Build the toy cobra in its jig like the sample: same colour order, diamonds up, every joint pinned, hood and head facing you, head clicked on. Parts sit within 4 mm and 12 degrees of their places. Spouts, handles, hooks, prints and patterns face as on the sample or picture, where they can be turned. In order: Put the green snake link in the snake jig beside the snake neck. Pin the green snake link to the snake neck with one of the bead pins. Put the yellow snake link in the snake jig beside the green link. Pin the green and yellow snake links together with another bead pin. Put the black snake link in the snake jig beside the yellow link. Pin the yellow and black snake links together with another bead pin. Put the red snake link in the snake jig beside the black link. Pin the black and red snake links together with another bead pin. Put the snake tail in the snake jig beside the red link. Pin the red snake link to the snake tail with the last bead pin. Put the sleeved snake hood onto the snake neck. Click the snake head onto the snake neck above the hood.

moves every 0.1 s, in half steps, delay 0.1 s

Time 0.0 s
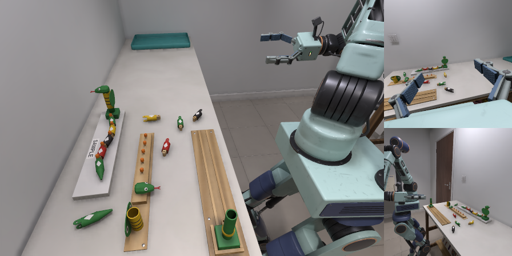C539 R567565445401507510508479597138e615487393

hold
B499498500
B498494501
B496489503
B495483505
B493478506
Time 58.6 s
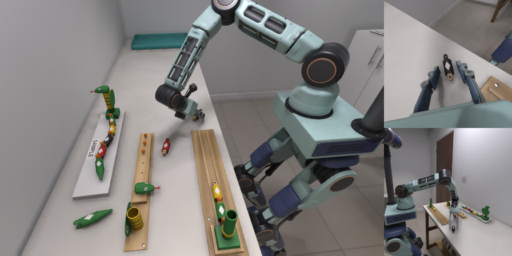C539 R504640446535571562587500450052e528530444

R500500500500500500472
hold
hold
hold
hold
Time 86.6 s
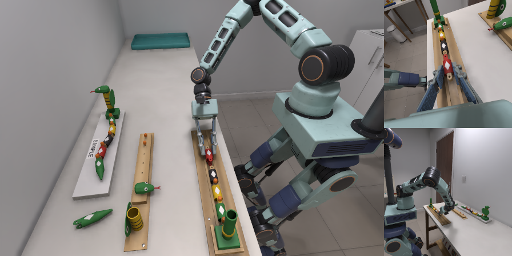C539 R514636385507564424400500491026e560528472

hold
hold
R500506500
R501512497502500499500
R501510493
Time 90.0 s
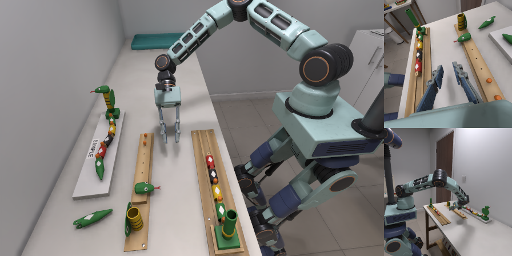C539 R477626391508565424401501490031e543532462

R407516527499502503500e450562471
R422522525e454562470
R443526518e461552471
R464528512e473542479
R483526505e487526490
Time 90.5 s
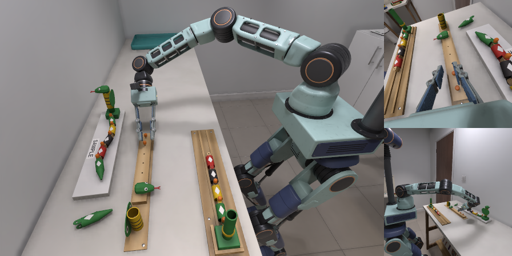C539 R455630398508564424400501490031e529548453

R494520502
R498510501
R499506498500500500500
hold
R500500500
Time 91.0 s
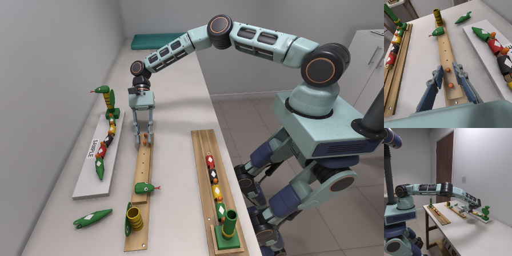C539 R452635399508564424400500490031e527553452

hold
hold
hold
R500500500500500500479
hold
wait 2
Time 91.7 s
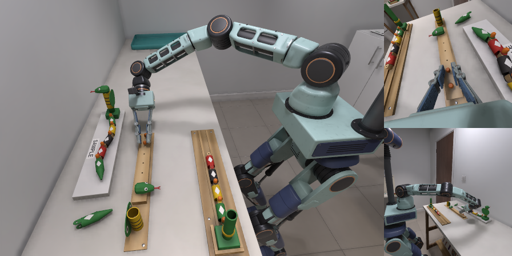C539 R452635399508564424400500490013e527553452

hold
hold
R500500500500500500496
hold
hold
hold
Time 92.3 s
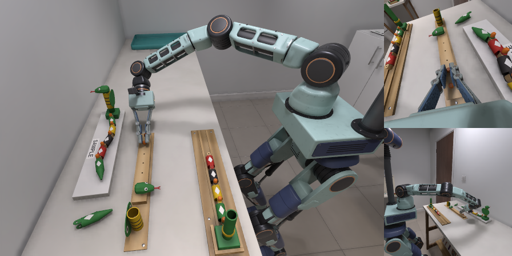C539 R452635399508564424400500490012e527553452

hold
R500492500
R500484500
R500472500
R504466498
R518460492
R537458484
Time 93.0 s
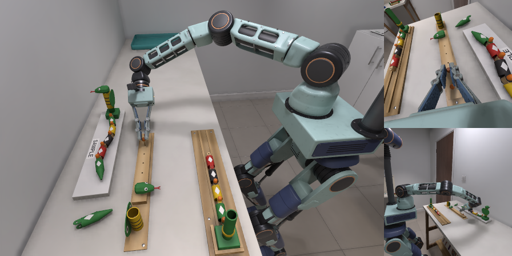C539 R453628398507565424400500491012e529546453

R559462474
R576470465
R585478461500500500500e552442530
R585486461e550450524
R585490461500498500500e547456519
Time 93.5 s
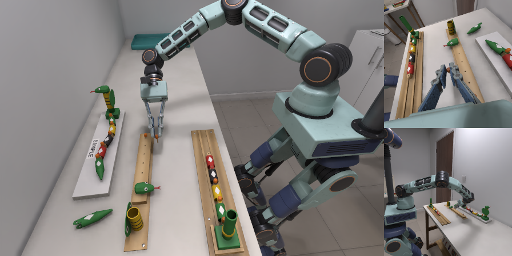C539 R469620391506565424400500491012e540531459

R588494457501498502500e546458515
R591498458e542462512
R589500459e539468509
R587504460e534474507
R584506461500498500500e528478505
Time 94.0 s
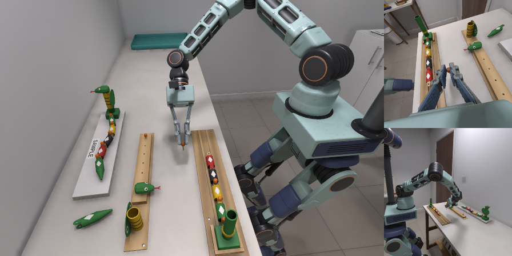C539 R493619379506566425400498491012e552520463

R576510465e522484506
R568514470502500499500e518492507
R551518478e509500505
R534518483
R519516489
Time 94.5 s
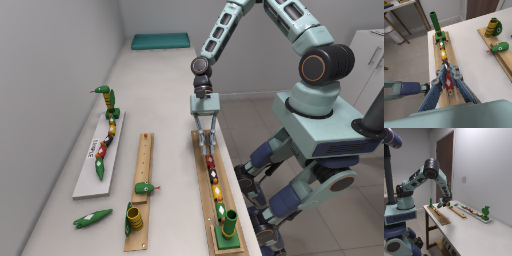C539 R514623369505566425400498491012e558517465

R511514495
R504510500
hold
hold
hold
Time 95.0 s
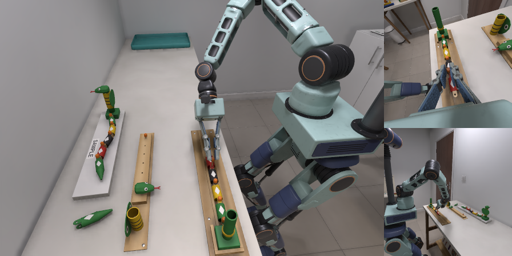C539 R516625368506566425400499491012e557518465

hold
R500502500
R500506500
R500510500
R500510500
R500512500
R500512500
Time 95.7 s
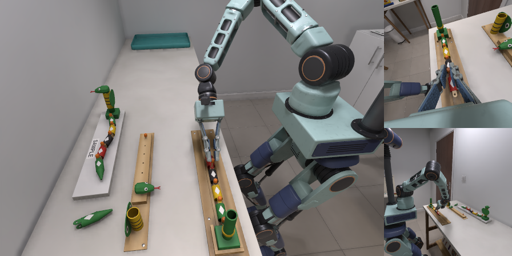C539 R516627368506566425400498491012e556519465

R500508500
hold
hold
hold
R500508500
R500516500
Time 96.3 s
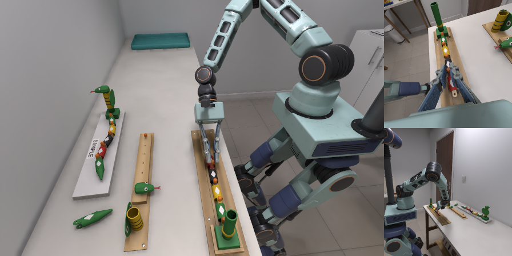C539 R516629368506566425400498491012e555521466

R497518499
R498516501
R500512500
R502506499500500500516
hold
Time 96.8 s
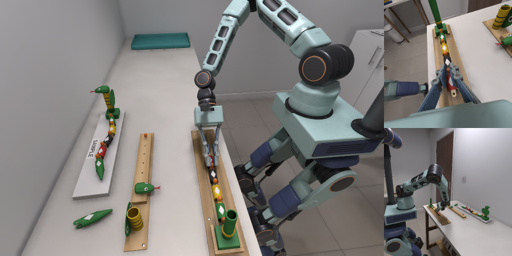C539 R516633368506566425400499491012e553524466

hold
hold
hold
hold
R500486500
R497472499
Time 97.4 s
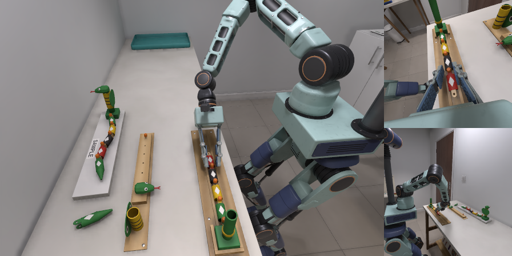C539 R516633368506566425400499491028e554523466

R483458490503506501500
R461450480503516501524
R435452467504524500500
R416462458506532499500
R409472452506536499500
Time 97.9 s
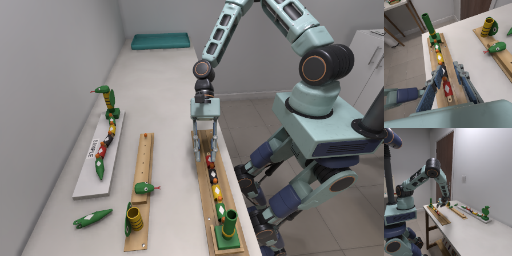C539 R505621363496569427400499505047e553512457

R407478451506538499500
R405484452506538499500
R405488452506538499500
R405492452506540498500
R408498453507538497500
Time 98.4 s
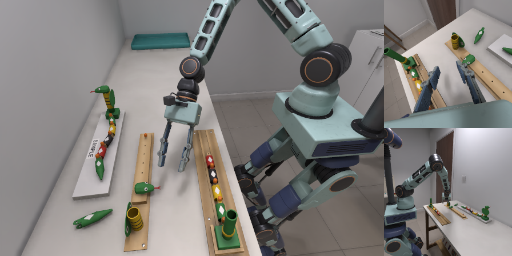C539 R482616351475573436406499535052e544505441

R406502454507538497500
R406504454507540497500
R409508457506538498500
R408512455506536498500
R409520457507538495500
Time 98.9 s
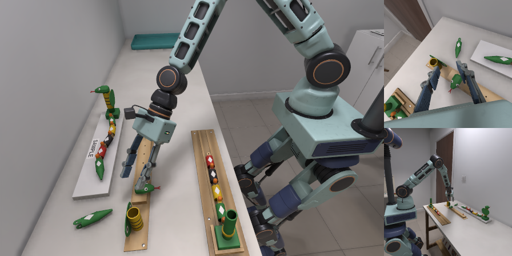C539 R456616338459577452424500566052e534500410

R414526457507536495500e488526348
R422532462505532496500e488542368
R433542470503530497500
R450544476504522498500
R470542487504512500500
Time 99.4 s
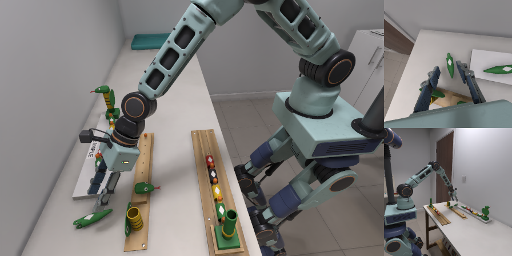C539 R434624327451581469448501586052e530509373

R484534498503508501500
R492524501
R500514500
R500506500
hold
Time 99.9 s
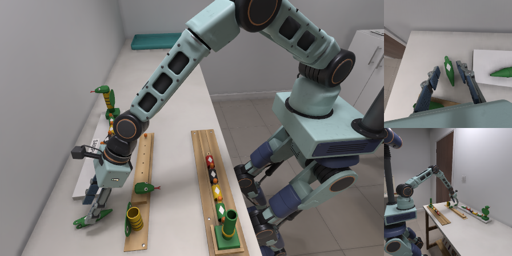C539 R429632325449582474454500589052e528516365

R500502500
hold
hold
R500510500
R500522500
R500532500
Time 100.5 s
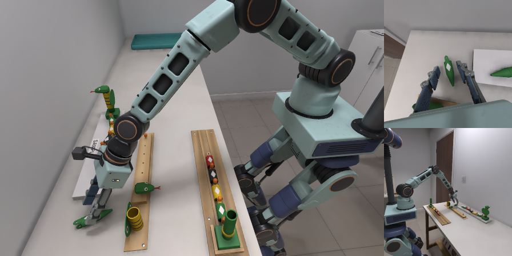C539 R429633325449582474454500589052e527517365

R500534500
R500524500
R500514500
hold
R500502500
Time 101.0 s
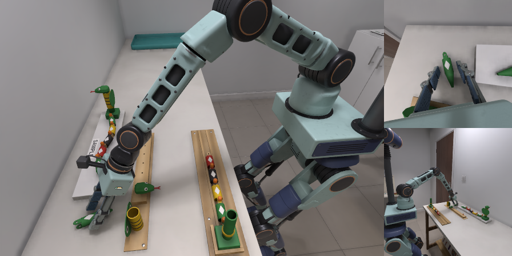C539 R429640325449582474454499589052e525521365

hold
R500500500500500500472
hold
hold
hold
hold
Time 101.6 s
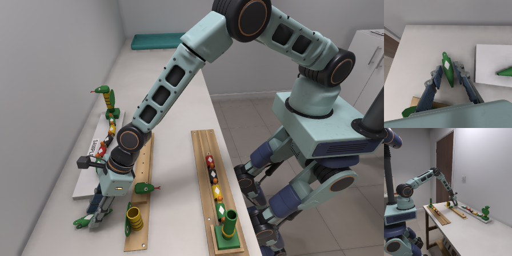C539 R429640325449582474454499589026e524521365

hold
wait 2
R501490502
R503476503
R510456509500496500500
R521446519500490500500
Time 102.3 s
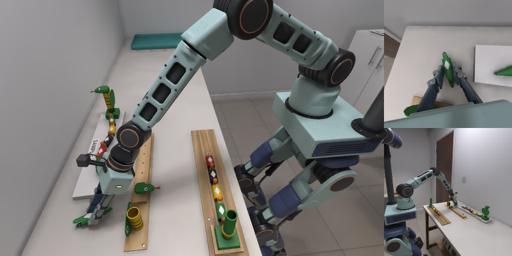C539 R429637325449582474454499589026e525519366

R539446540500482500500
R557452556499476498500
R567460563499472498500
R572470565500468500500
R573478567500468500500
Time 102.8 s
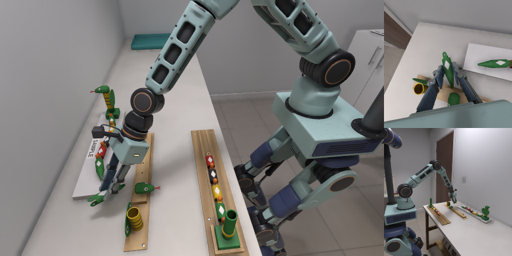C539 R444623338455582464437499578026e531502394

R573482568499468498500
R575488568499468498500
R576492569499468498500
R573496568499468498500e536500598
R576500569499466498500
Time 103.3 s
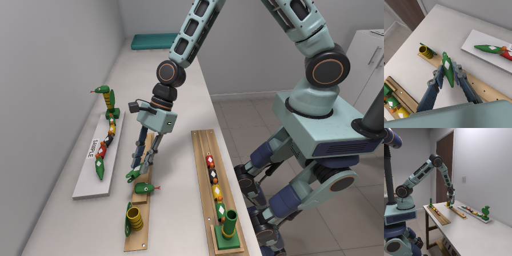C539 R462619355465582454419499559026e538498418

R574502570499468498500
R574504570499468498500
R576508569499468498500
R576510569499468498500
R573512568499468498500
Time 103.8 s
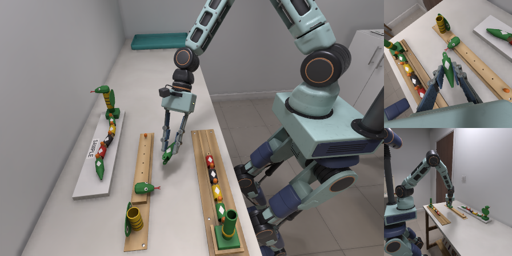C539 R485620376482582445404499529026e552498442

R574518570499468498500
R572524569501470497500
R570530566501470497500e522518541
R562534558500474500500
R549538548500480500500
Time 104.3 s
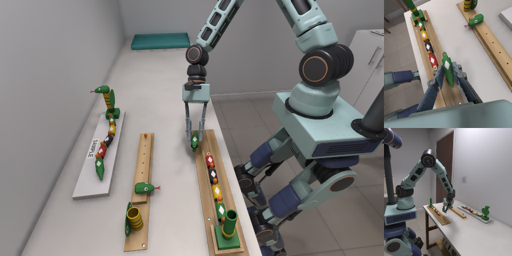C539 R503625392498582443400499503026e559501451

R536538532501484497500
R520536520501490497500
R509528511
R504518505
R501508502
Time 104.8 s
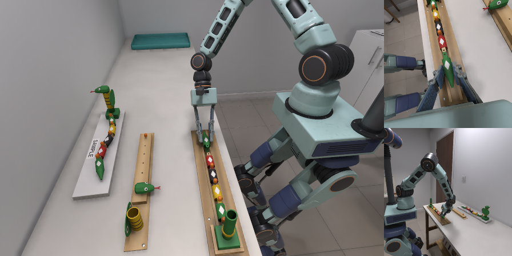C539 R512635401505581442400500491026e559507458

R500504500
hold
hold
hold
R499508498500498500500
R498514496499498498500
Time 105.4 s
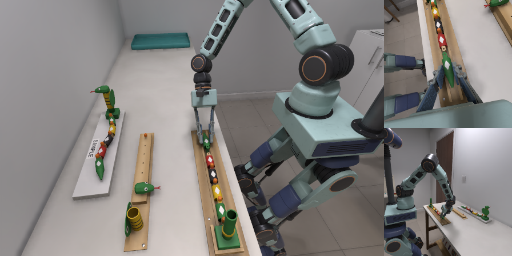C539 R512636401506582443400500490026e558508458

R499512494
R502504488
R504502479
R503502472
R502502475
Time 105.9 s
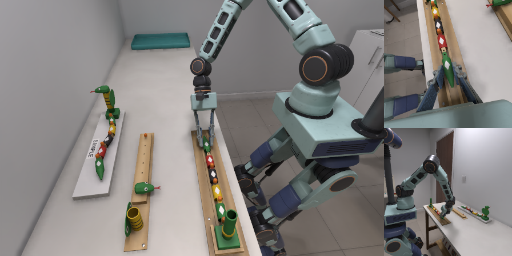C539 R512638397506582443400501490026e555509457

R504502483
hold
R502502495
hold
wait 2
R501500497
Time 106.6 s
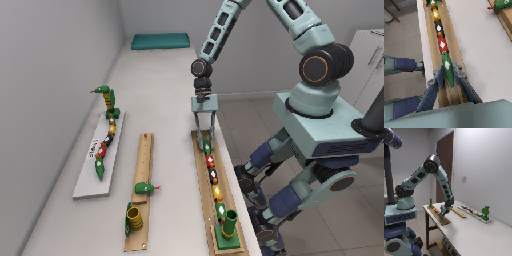C539 R513638395506582443400500490026e555509456

hold
hold
hold
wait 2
R500500500500500500516
hold
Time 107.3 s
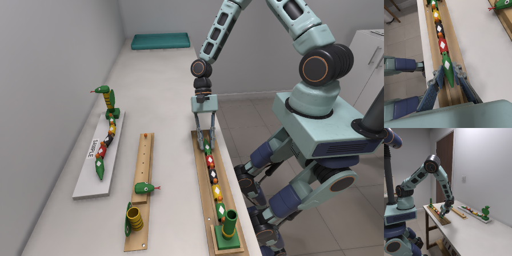C539 R513638394506582442400501490028e555509456

hold
hold
hold
hold
R500486500
R497470499
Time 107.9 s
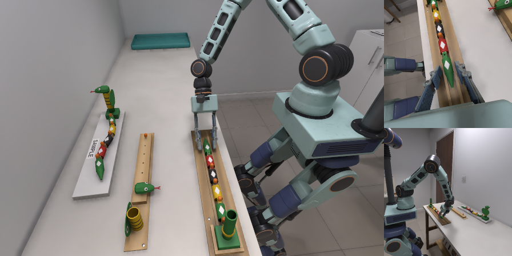C539 R513638394506582442400501490042e555509456

R478460505497500499500
R455458511495500498488e503500503
R427466519491500500500
R409476522488500498500
R398484522487500499500
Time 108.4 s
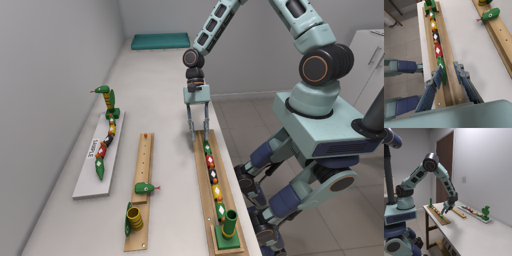C539 R504628397507579440400501490030e556507456

R398492522487500499500
R396496526487502501500e449570509
R397502525489502500500e450576504
R397506525489502500500
R399510524489500500500
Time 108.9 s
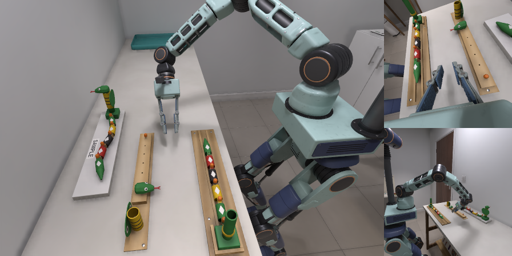C539 R475626404508572431401501490030e542525457

R409516522489500500500
R423520518492502501500
R445526513494502501500
R464528507496502502500
R482526504
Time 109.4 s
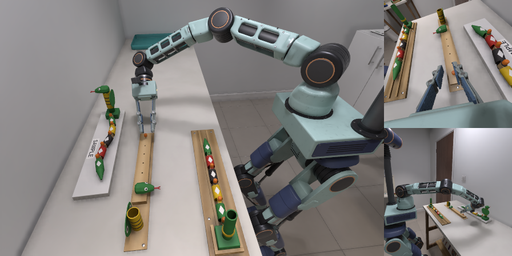C539 R453631410509564424401501490030e525552450

R494518502
R498510501
R500504500
R500502500
hold
